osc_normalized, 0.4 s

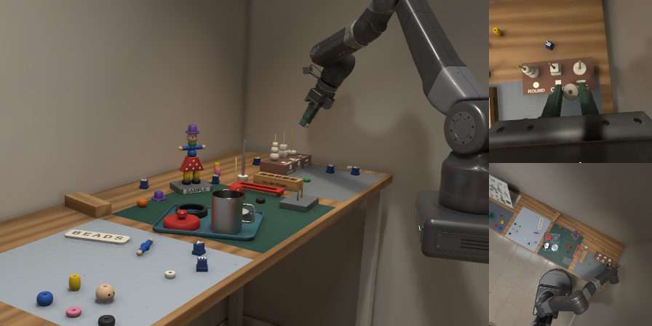R 502 -559 157, 44 -14 -88, -32 -95 -1, 25. Base. Camera 311 1356 458, 19 -95 -23, -98 -21 4

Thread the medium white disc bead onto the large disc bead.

[0.097, -0.165, -0.036, 0.000, 0.000, 0.000, 0.60, 0.000, 0.000, 0.000]
